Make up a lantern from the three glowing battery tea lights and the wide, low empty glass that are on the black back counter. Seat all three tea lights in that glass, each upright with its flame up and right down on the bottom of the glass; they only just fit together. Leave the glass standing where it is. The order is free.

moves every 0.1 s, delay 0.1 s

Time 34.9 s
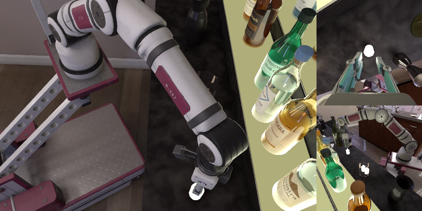C556 R530666297500600499456499410038e479583366

R497518502
R499522502
R499520502501501500500
R499514501
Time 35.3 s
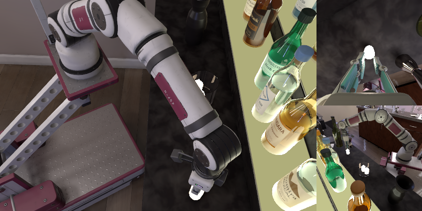C556 R530673297500600500456500410024e480585365

R499508500
R499503501
hold
hold
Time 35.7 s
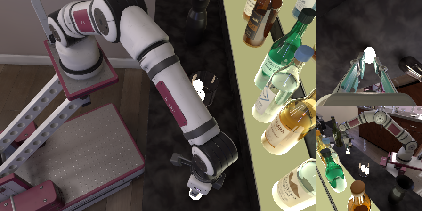C556 R530678297500600501455501411024e481586364

R499498500500500500486
hold
hold
hold
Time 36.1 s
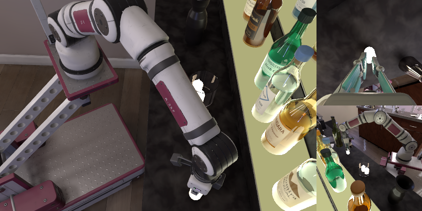C556 R530678297500600501455501411013e481587364

R499497502
R500492505499500500496
R501485511499499500500
R504480524500495500500
R506479536500492500500
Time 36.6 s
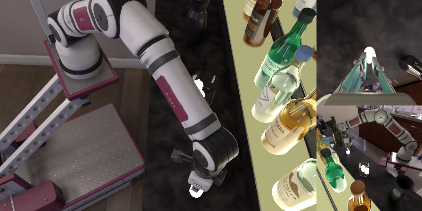C556 R530674301500600500456500410013e480581369

R508479544500487500500
R508480547500484500500
R509480550501482500500
R509481549501482500500
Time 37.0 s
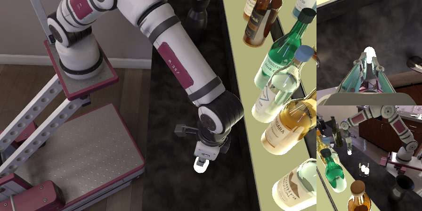C556 R534666320501600500476500403013e477570381

R508481549500483500500
R508481549500483500500
R508481548501483500500
R509482549501482500500
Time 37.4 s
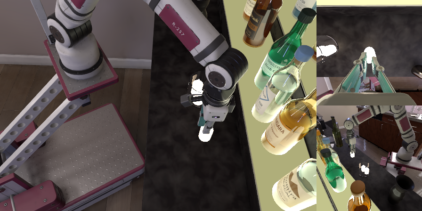C556 R538660339501600500499500400013e474564389

R509483548500482501500
R509482549500482501500
R509483549500483500500
R508485549500483500500
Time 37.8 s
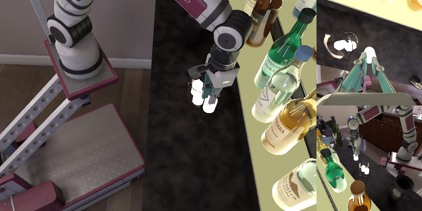C556 R543652363500600500529500404013e470557401

R508488547501483500500
R507492542501483500500
R505499531501486500500
R503506518500490500500
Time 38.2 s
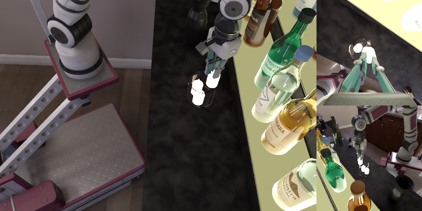C556 R547648382500600500552500415013e469555407

R501506507500494500500
hold
R499498500501500499500
hold
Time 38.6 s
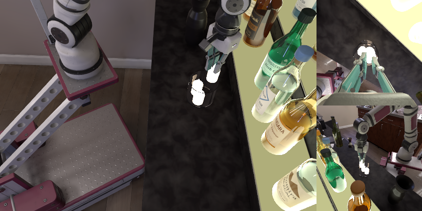C556 R548650385500600500559500419013e469555407

hold
hold
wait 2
R499499498
hold
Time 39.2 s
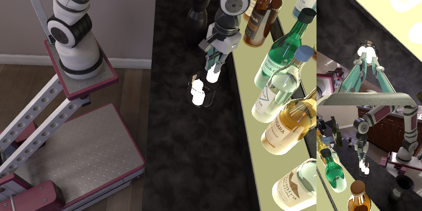C556 R548650385500600501558500419013e469555407

hold
hold
R499502501499500500500
R499508502
R499515502
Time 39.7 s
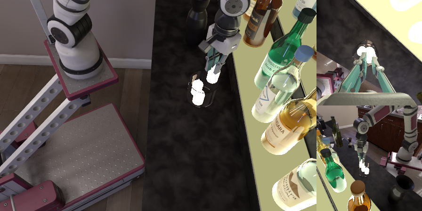C556 R548652385500600500558500419013e470556407

R498521501
R499526501
R499528500
R499527500e511508493
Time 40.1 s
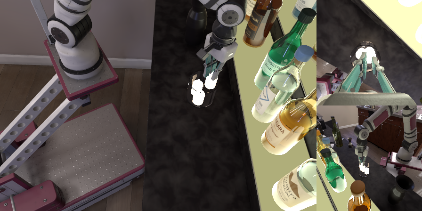C556 R548661385500600500558500419013e473557406

R499524500e510508493
R499520500e509507495
R499514500e507505497
R499508500e505503498
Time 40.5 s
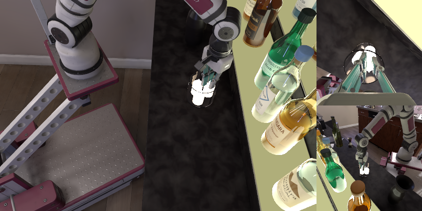C556 R548673385500600500558500419013e478561403

R499504500e503502499
Re501501500
hold
hold
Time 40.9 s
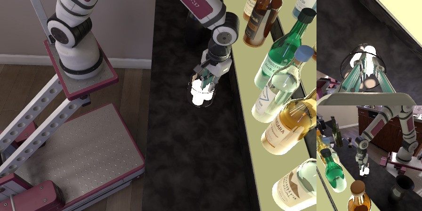C556 R548675385500600500558500419013e478562403

R499499500500500500510
R499499500500500500505
hold
hold
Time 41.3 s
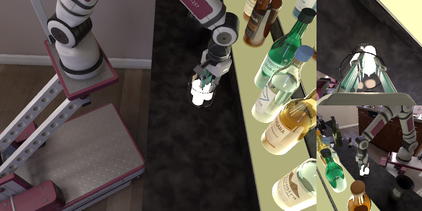C556 R548675385500600500558500419018e478562403

R499497500
R499490500
R499482500
R499471501
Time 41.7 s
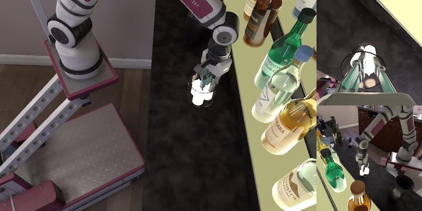C556 R548673385500600500558500419018e477560403

R498462501
R493456502
R486455504500499501540
R477459507500499501540
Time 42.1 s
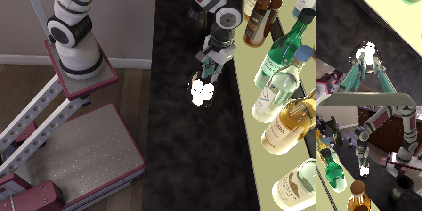C556 R547659386500600500558500419018e471556406

R470464509500500500540
R466472510500501500540
R466479510500500501540
R473486508500500501540
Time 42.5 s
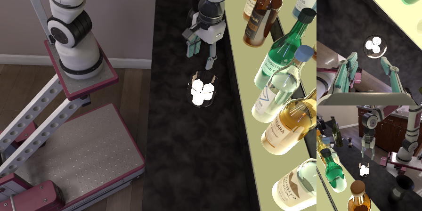C556 R533642390500600500558500419080e452548414

R481491506500500500530
R490496503
hold
R499499500500500501500
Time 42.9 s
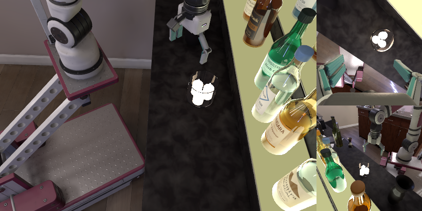C556 R526639392501600500559499419120e447547416

hold
hold
hold
hold
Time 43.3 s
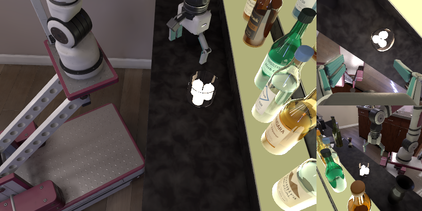C556 R526639392500600500559500419120e447547416

hold
hold
hold
hold
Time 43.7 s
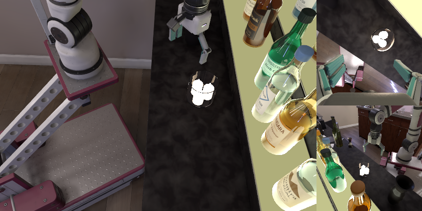C556 R526639392500600500559500419120e447547416

hold
hold
hold
hold
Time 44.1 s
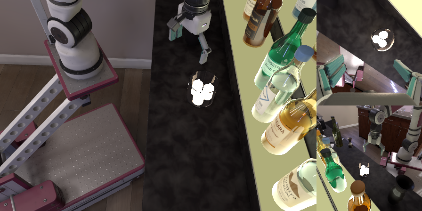C556 R526639392500600500559500419120e447547416

done
